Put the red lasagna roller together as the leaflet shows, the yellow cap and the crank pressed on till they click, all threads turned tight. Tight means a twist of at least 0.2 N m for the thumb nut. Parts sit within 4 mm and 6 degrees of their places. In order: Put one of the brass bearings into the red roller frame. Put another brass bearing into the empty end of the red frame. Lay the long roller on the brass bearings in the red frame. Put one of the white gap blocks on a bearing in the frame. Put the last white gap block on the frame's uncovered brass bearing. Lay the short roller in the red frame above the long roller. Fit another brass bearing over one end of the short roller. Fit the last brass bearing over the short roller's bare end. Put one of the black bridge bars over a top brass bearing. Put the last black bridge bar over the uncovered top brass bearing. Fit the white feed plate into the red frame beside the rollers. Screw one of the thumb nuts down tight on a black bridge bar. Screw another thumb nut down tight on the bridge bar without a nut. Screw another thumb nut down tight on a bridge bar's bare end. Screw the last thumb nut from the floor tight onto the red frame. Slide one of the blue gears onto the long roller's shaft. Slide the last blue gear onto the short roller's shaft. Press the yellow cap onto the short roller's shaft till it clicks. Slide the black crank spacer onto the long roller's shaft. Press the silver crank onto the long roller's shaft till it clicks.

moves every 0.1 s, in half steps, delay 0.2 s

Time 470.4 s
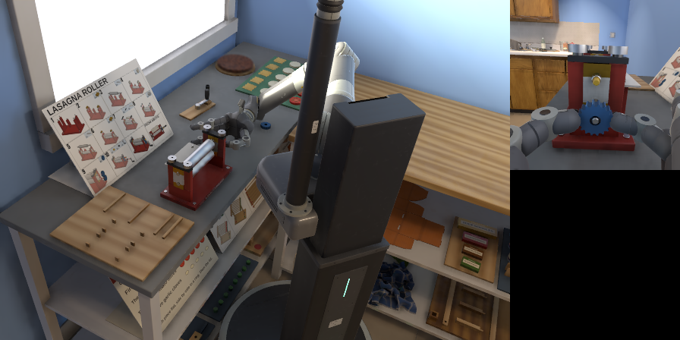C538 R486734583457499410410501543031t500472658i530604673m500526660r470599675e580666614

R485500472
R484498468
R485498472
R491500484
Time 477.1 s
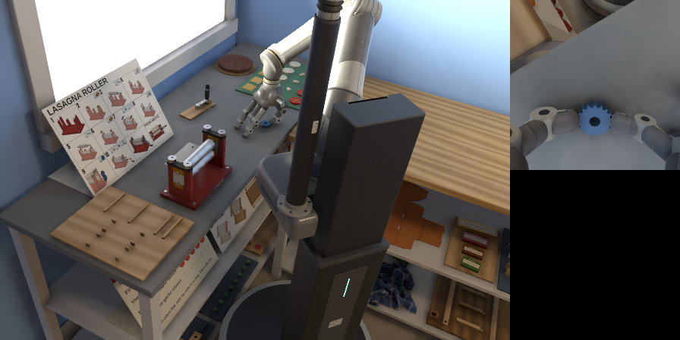C538 R526748641498600498415497447032t500471658i530607670m500527660r470607670e582614591

R448468429437542517500i500500499r500494503
R438464417424548519500e530568541
R435462412417548513500r500496502e525580546
R433462410410544507500
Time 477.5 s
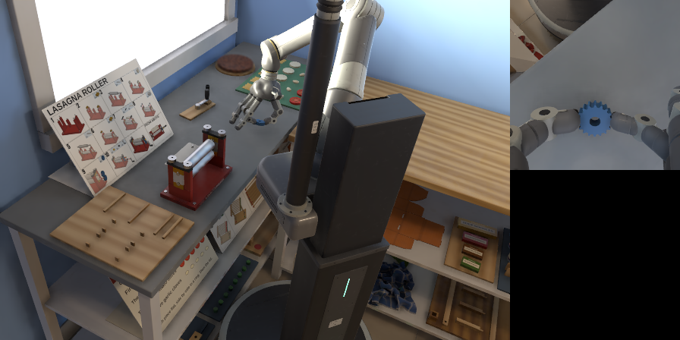C538 R516741628483592464406474476032t500471658i530600675m500527660r470598675e587623597

R430462407408536501500
R430466405407528496500
R432468406406522492500
R440470416414514490500
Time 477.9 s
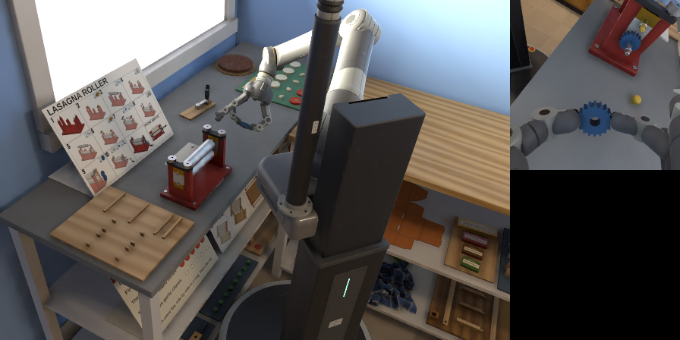C538 R501731607464552423407473525032t500471658i530601674m500527660r470595676e586641607

R450478428428510493500
R462486441452508496500
R474492451478504497500
R483496466
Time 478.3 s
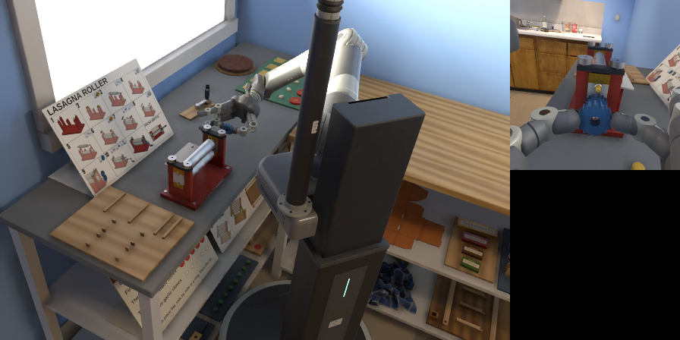C538 R489725589457505410410500543032t500471658i530601674m500527660r470595677e583657612

hold
hold
hold
hold
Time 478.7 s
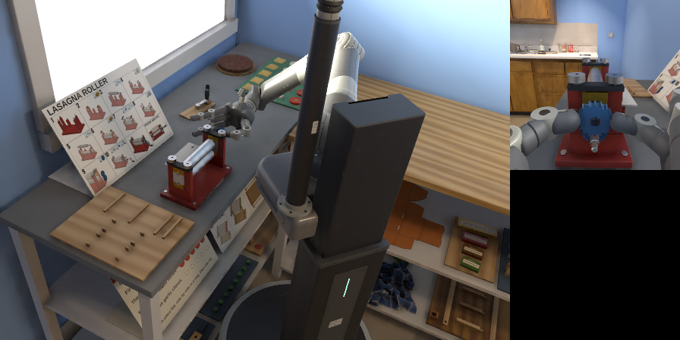C538 R486724583456501410410503544032t500471658i530601674m500527660r470595677e582657612

R498500498500500502500
R497500495498500502500
R496500491
R496500489
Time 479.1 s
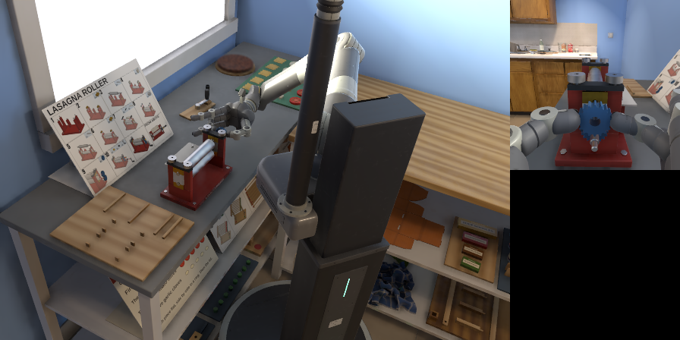C538 R486724583456500410410503544032t500471658i530601674m500527660r470595677e582657613

R496500491
R496500491
R496498491
R496498491
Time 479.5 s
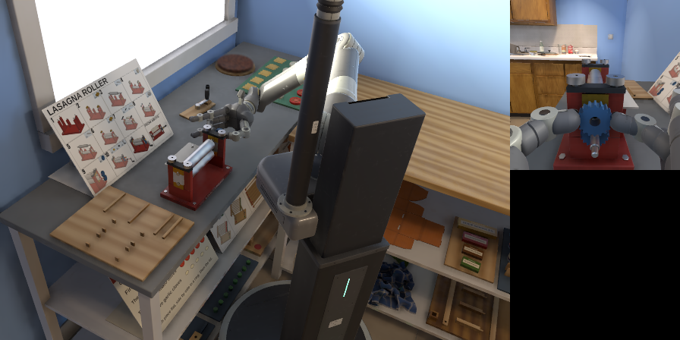C538 R485724581456500410410503544032t500471658i530601674m500527660r470595677e582657613

R496500491
R496500491
R497500495
R498500498
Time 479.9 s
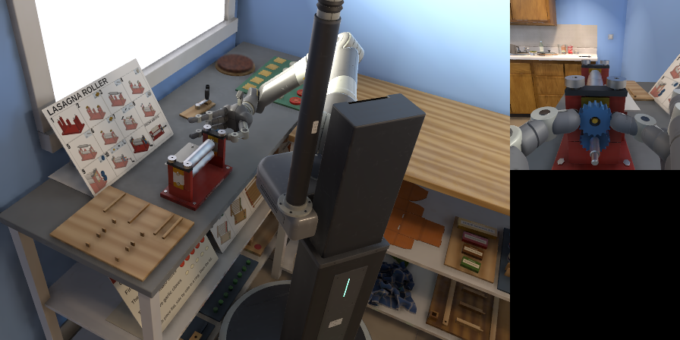C538 R484724579456500410410503544032t500471658i530601674m500527660r470595677e581657613

hold
hold
R495500493
R493500486
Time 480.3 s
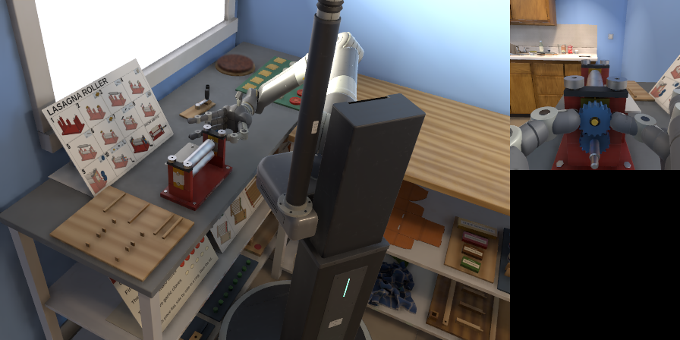C538 R483724578456500410410503544032t500471658i530601674m500527660r470595677e581657613

R494500489
hold
hold
Rt500503499i500505497m500496499
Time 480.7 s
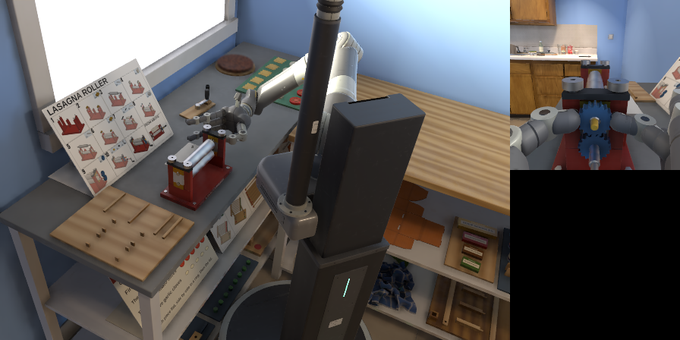C538 R482724576456500410410503544032t500471658i530601674m500527660r470595677e581657613

Rt500501500i500502499m500499500
Rt500499500i500500501m500501500
Rt500498500i500499500m500502500
Rt500496500m500503500
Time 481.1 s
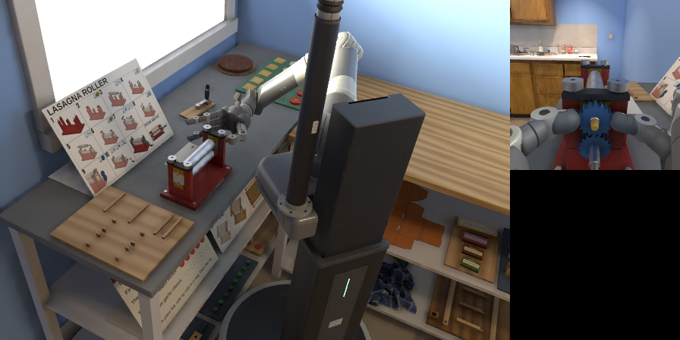C538 R482724576456500410410503544033t500471658i530602674m500528660r470595677e581657613

Rt500495500i500497502m500504499
Rt500495500i500510494m500504500r500515492
Rt500497500i500515490r500522487
Ri500519486r500522486
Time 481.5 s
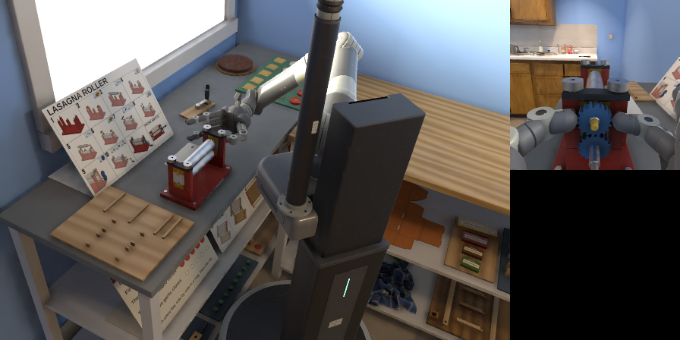C538 R482724576456500410410503544042t500466658i530603674m500532660r470598675e581657613

Ri500514489r500514490
Ri500508493r500509492
Ri500505496r500506495
Ri500504497
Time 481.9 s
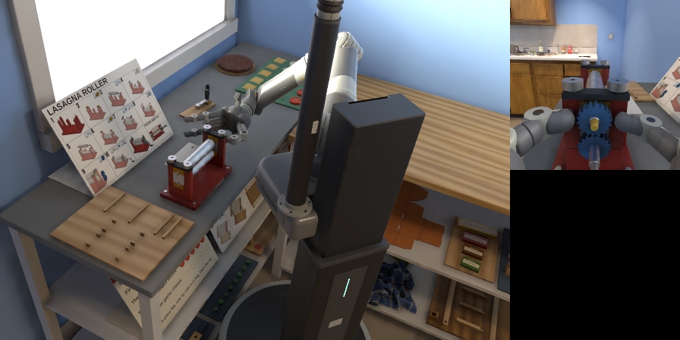C538 R482724576456500410410503544044t500465658i530616664m500533660r470621661e581657613

Ri500505496
R502500502i500505496
R506500511i500505495
R512500521i500504496
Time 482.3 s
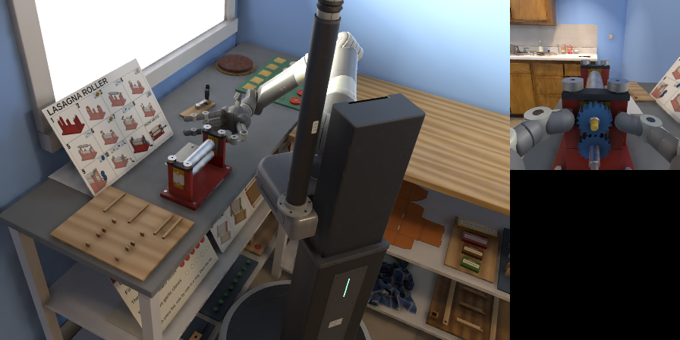C538 R483724577456500410410503544044t500465658i530621660m500533660r470625657e581657613

R513500525i500504496
R511498523i500503497
hold
R502500502
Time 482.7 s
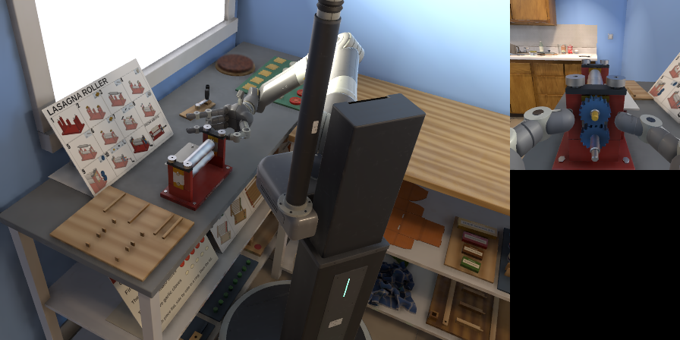C538 R485724582456500410410503544044t500465658i530621661m500533660r470625657e582657612

Ri500503497
hold
Ri500505496
Rt500493507m500507506
Rt500478517m500525516
Rt500460520i500504496m500544518
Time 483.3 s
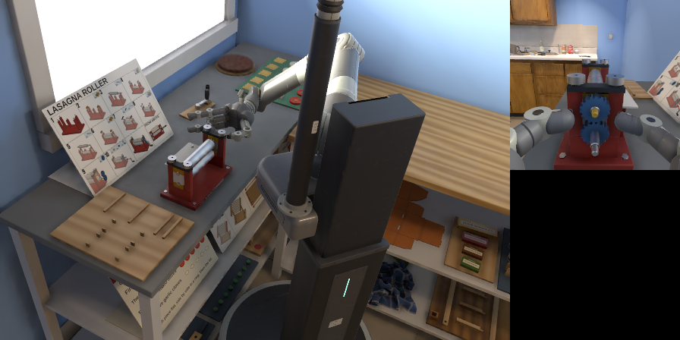C538 R485724582456500410410503544045t500465658i530620661m500533661r470625657e582657612

Rt500452511m500547510
Rt500468504i500503497
Rt500480497i500504496m500514498
Rm500504499
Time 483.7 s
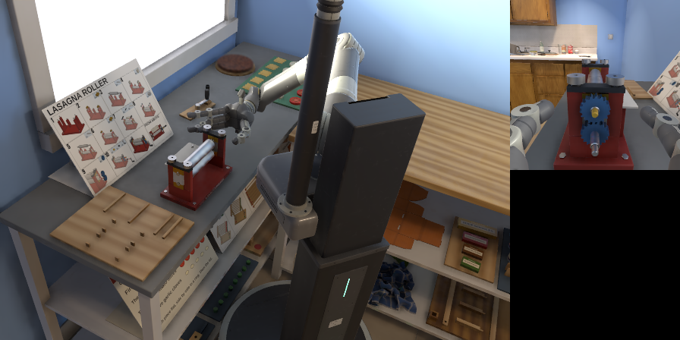C538 R485724582456500410410503544139t500420679i530621660m500583679r470625657e582657612

Ri500503497
Rt500502499m500496500
R499496504502502498500t500510499m500488500
R497494505507502495500t500511499m500488500
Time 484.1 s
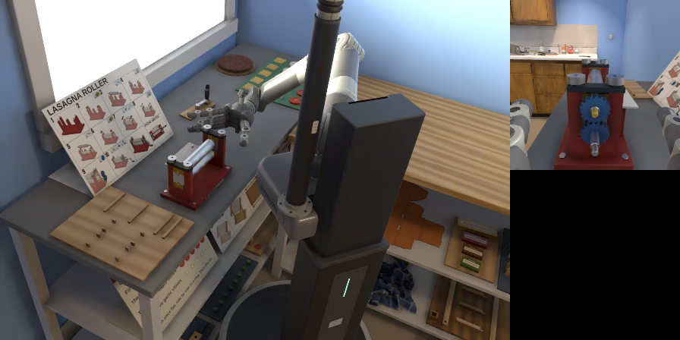C538 R485724582456500410410503544152t500409676i530621660m500590678r470625657e582657612

R497492505509500496500t500510499m500489499
R497492505509500496500t500508500m500489500
R497492505510500494500t500507500m500488500
R497490505510500494500t500507500m500488500
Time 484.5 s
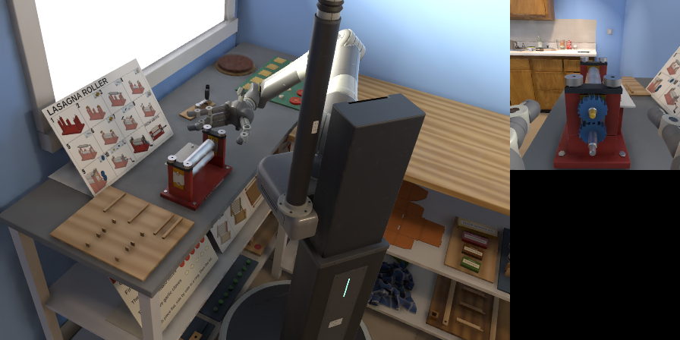C538 R484722583455506411411503545127t500422676i530621661m500573678r470625657e581652611

R494488509514500493500t500507500m500488500
R491486512516500491500t500507500m500488500
R491484512517500489500t500508500m500488500
R492486510519500490500t500509500m500488500
